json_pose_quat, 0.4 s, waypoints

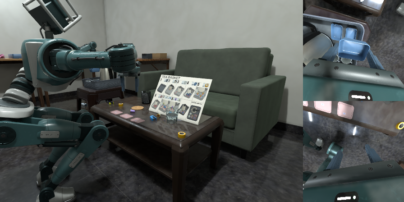R 359 -239 635, 1 0 -100, 63 -78 0, 70. L 401 576 697, 0 0 -100, -97 -24 0, 82. Base. Camera -48 -1064 817, 53 80 -26, 83 -55 -1
{"right": {"position": [0.359, -0.239, 0.635], "rotation": [0.001, 0.942, 0.335, 0.003], "gripper": 0.070}, "left": {"position": [0.401, 0.576, 0.697], "rotation": [0.000, -0.787, 0.616, -0.002], "gripper": 0.082}, "base": [0.000, 0.000, 0.000]}

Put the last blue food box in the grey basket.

{"left": {"position": [0.407, 0.668, 0.622], "rotation": [0.001, -0.790, 0.613, 0.001], "gripper": 0.080}}
